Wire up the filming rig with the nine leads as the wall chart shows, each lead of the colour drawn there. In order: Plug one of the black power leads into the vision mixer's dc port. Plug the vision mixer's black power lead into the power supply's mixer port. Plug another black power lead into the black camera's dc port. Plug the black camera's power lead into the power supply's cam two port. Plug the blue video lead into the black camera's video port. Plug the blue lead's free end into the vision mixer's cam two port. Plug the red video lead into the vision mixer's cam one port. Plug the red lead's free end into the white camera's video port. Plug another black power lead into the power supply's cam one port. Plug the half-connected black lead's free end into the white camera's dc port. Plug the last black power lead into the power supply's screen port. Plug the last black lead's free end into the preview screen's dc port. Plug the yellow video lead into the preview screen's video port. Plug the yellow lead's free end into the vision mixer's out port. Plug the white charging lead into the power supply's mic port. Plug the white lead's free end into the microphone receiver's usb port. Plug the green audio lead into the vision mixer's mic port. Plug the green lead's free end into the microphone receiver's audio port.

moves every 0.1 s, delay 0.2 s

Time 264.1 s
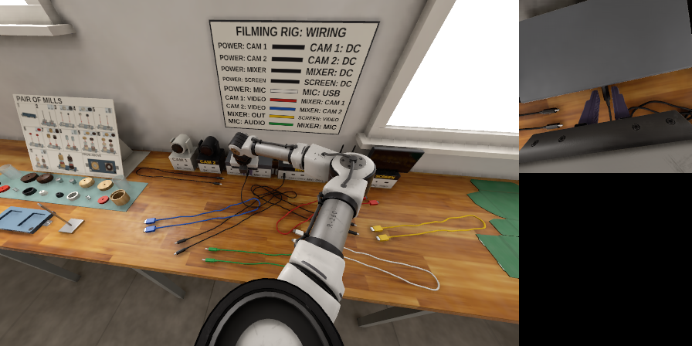C544 R485642396504594534599500487023e552571320

R480482497500525500500
R476493496500532500500e466494519
R472499496501535500500e459496521
R472500496501536500500e459500519
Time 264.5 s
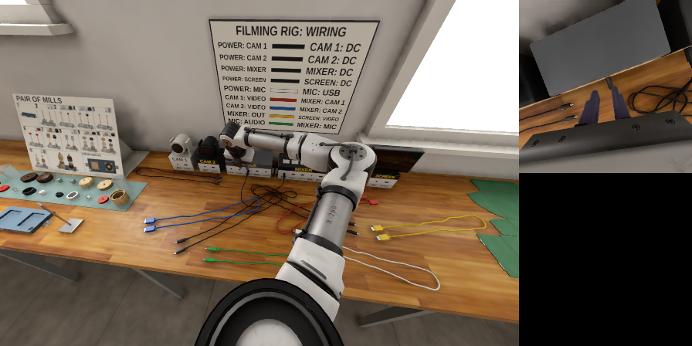C544 R481631393510594533595501469023e548564322

R472500495501536500500e457503518
R472499495500536500500e458505515
R472499495500535500500e457504513
R471499494500535500500
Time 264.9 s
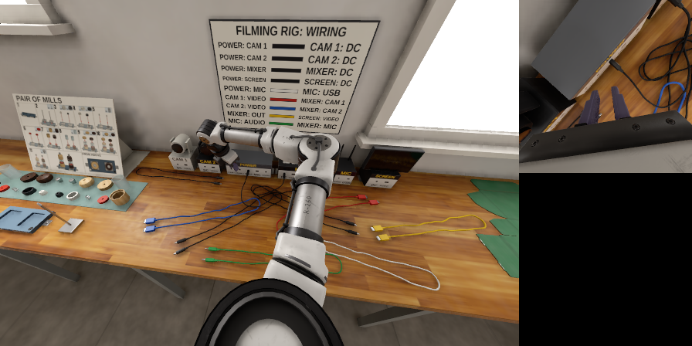C544 R470631392524594524569501427023e532564330

R471500494501535500500
R470500494501535500500
R471500494500535501500e460508505
R473501495500532501500e463506503
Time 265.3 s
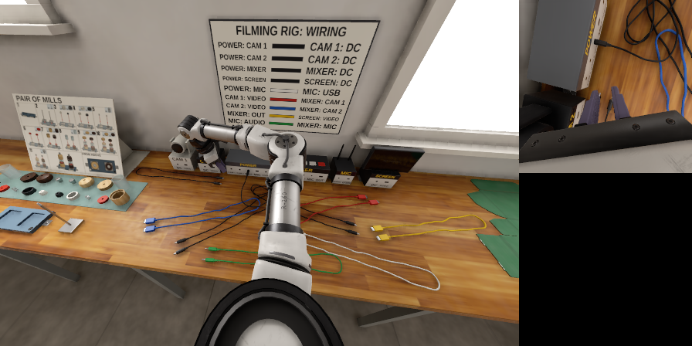C544 R459631389533594509526500404023e514567335

R481506497501523500500
R489512498501513500500
R496511499500505500500
R499505500
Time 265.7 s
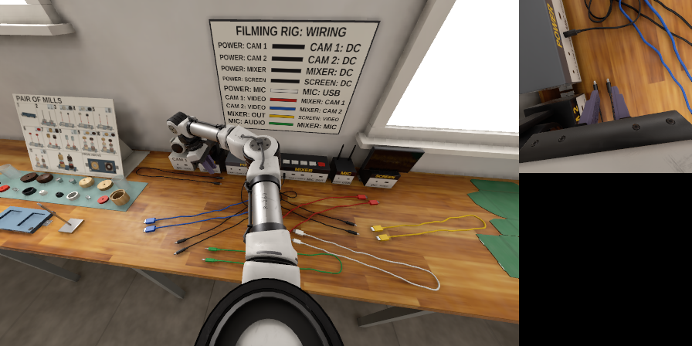C544 R449632387534594494484500401023e500570336

hold
hold
R501510500500498500500
R502521500500497500500
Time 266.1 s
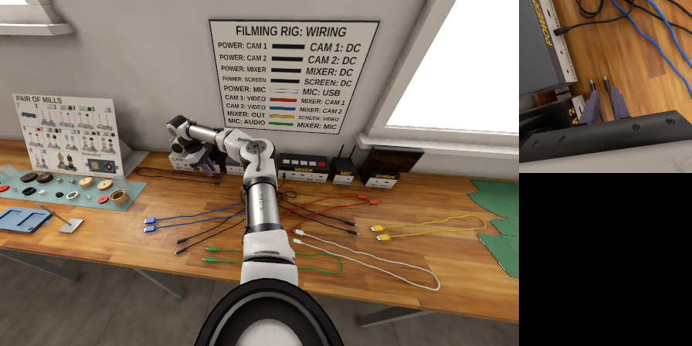C544 R447635387534594493479500402023e499572336

R502528500500497500500
R502527500500497500500
R501523500
R501520500
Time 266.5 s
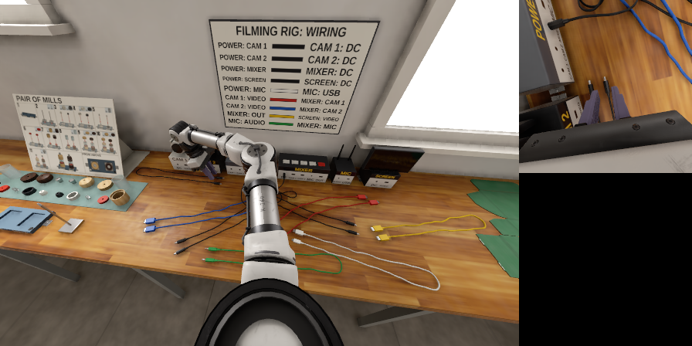C544 R448642387534594494482500402023e499575337

R500516501e498506500
R500514500e498504500
R500508500
hold
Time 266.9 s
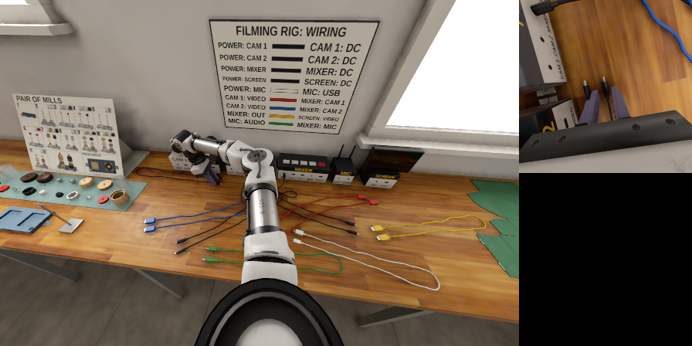C544 R448650387534594494484500401023e499580337

hold
hold
R500501500
R500502500
hold
hold
R500502500500500500477
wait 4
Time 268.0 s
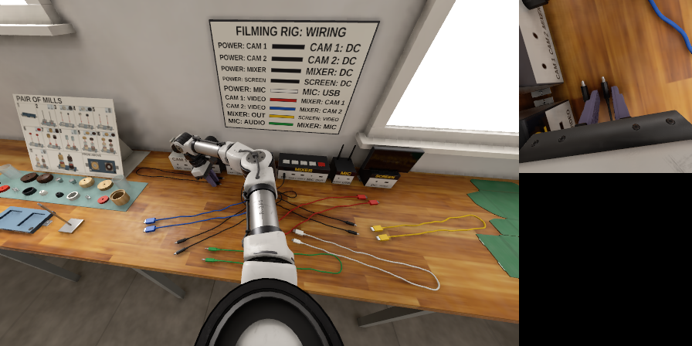C544 R448652387534594494484500401023e499580337

R500502502
hold
hold
R500496500
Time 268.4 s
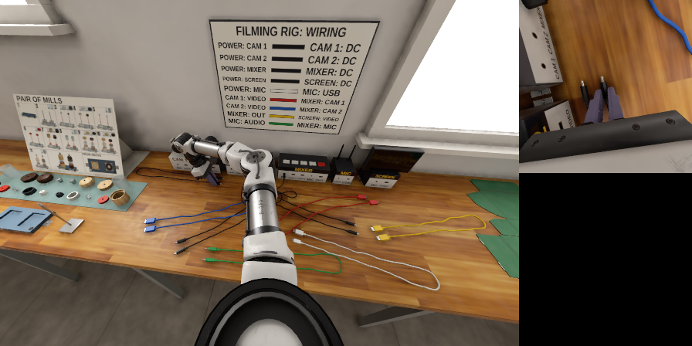C544 R448652387534594494484500401010e499581337

R500486500
R500474500500499500500
R499468500500497500500
R497470500500492500500e501481500
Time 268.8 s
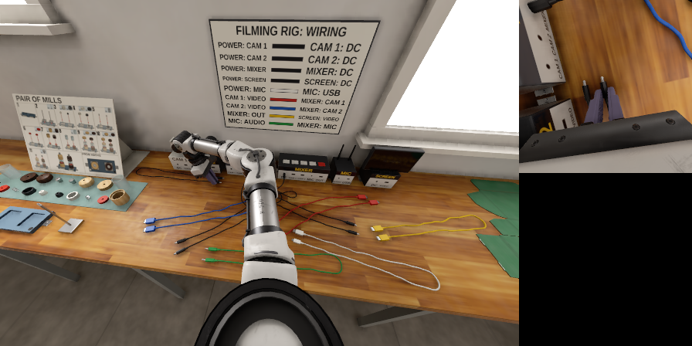C544 R448649387534594494484500401010e499579336

R493476500500484500500
R491483500500478500500
R490490500499475499500
R489494501500474499500
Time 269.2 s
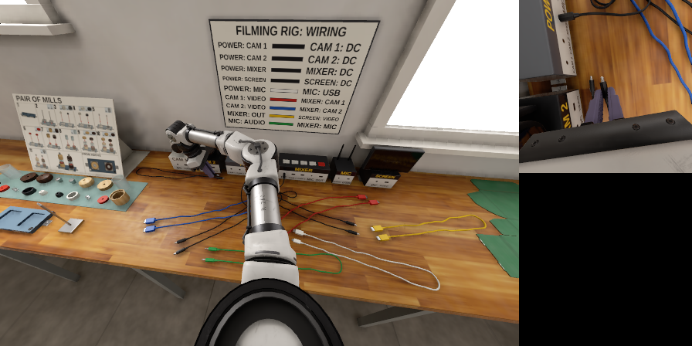C544 R446638387534594500499500400010e500573336

R488496500500474500500e501492500
R488497500500474500500e504491499
R488499500500474500500e505493499
R488500500500474500500
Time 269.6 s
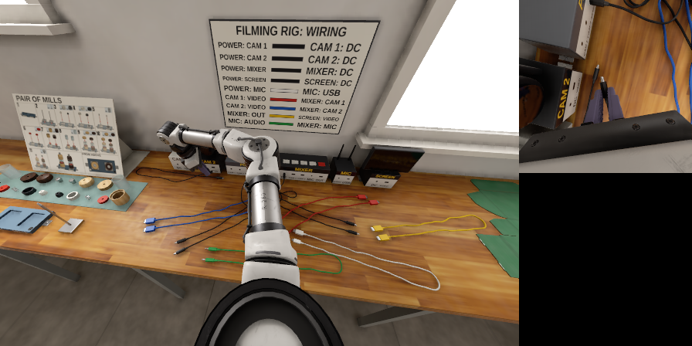C544 R442635387533594512534500406010e501570336

R488501500499475500500
R488500500499475500500
R488501500500474500500e505497500
R488500500500474500500e507495499
